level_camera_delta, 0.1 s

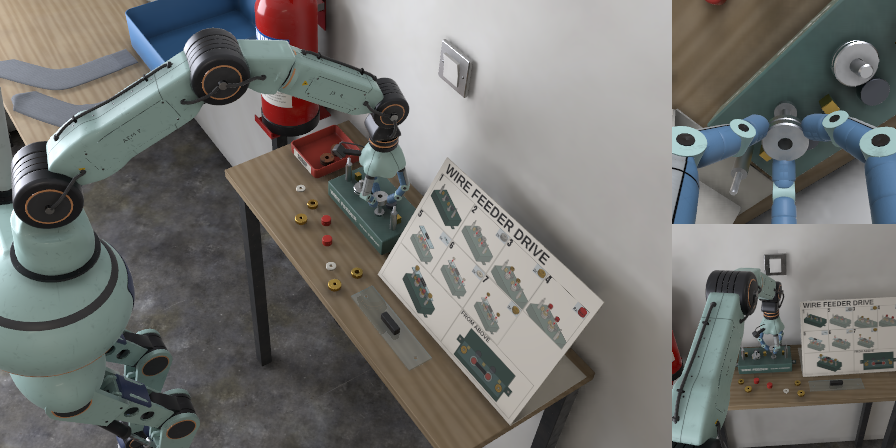R 103 1261 1251, 0 100 -1, 64 1 77, 27, tips 0 -21 146, 19 12 146, -19 11 146. Base. Camera 1361, 0 73 68, 100 -1 0

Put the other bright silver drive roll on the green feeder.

R500503500500500500485t500513494i484491492m515491492
